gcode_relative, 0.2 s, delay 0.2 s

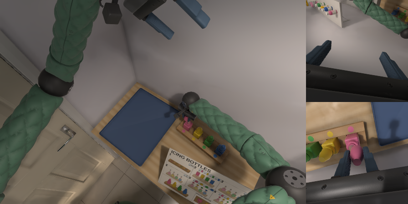R 800 -339 175, 0 1 -100, 47 88 1, 28. L 659 -281 912, 0 -75 -67, 42 61 -68, 110. Base. Camera 334 -315 1169, 46 17 -87, 25 -97 -6

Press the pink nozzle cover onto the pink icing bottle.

T1 G91 G1 X0.3 Y-1.4 Z-3.1 A0.0 B0.0 C0.0 S19.0
T2 G91 G1 X0.8 Y0.4 Z-0.3
